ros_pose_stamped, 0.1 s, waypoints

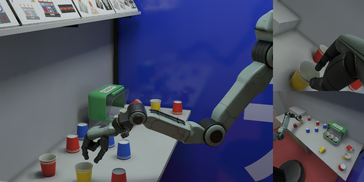R 638 500 118, 24 10 -97, 91 32 26, 9, tips 19 36 149, 21 76 150, 8 52 90, -13 48 79. Base. Camera -158 1530 742, 48 -84 -26, -87 -50 1
pose: {position: {x: 0.6377, y: 0.5001, z: 0.1176}, orientation: {x: 0.571, y: 0.811, z: 0.111, w: 0.069}}
gripper: {position: 0.0088}
thumb: {thumb_x: 0.0192, thumb_y: 0.0361, thumb_z: 0.1491}
index: {index_x: 0.0208, index_y: 0.0758, index_z: 0.1497}
middle: {middle_x: 0.0083, middle_y: 0.0521, middle_z: 0.0897}
ring: {ring_x: -0.0132, ring_y: 0.0481, ring_z: 0.0792}
base: {forward: 0.0000, left: 0.0000, turn_left: 0.000}

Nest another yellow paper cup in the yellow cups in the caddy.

pose: {position: {x: 0.6369, y: 0.5011, z: 0.1152}, orientation: {x: 0.569, y: 0.812, z: 0.113, w: 0.069}}
gripper: {position: 0.0083}
thumb: {thumb_x: 0.0194, thumb_y: 0.0366, thumb_z: 0.1481}
index: {index_x: 0.0206, index_y: 0.0752, index_z: 0.1496}
middle: {middle_x: 0.0082, middle_y: 0.0530, middle_z: 0.0888}
ring: {ring_x: -0.0132, ring_y: 0.0481, ring_z: 0.0793}
